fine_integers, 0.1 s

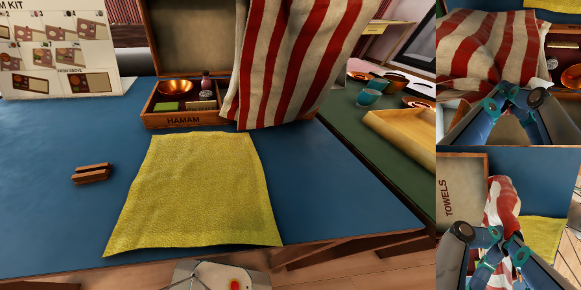R 498 -162 324, -7 -1 -100, -86 51 5, 3, tips 0 -10 120, -2 0 124, 0 6 123, -11 0 116. L 465 -33 312, 25 -5 -97, -82 51 -24, 2, tips 0 3 123, 4 0 127, 0 -12 119, -11 0 116. Base. Head 8 45. Camera 158 12 253, 70 10 -71, 14 -99 0
49783,-16168,32449,15312,-26716,-392,321,0,-1027,11953,-223,0,12437,0,634,12291,-1112,0,11633,46462,-3271,31160,-14371,25576,-2553,154,0,270,12311,425,0,12710,0,-1224,11876,-1053,0,11577,0,0,0,1403,7841

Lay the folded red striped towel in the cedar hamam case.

53377,-15569,30841,15602,-27245,44,0,0,1407,9953,-4750,0,6944,0,-3447,7603,1775,0,9308,50019,-1820,29437,-14381,25209,-2671,0,0,-3016,9118,-4765,0,6814,0,2071,8860,1572,0,9411,-2,1,-3,1401,7841
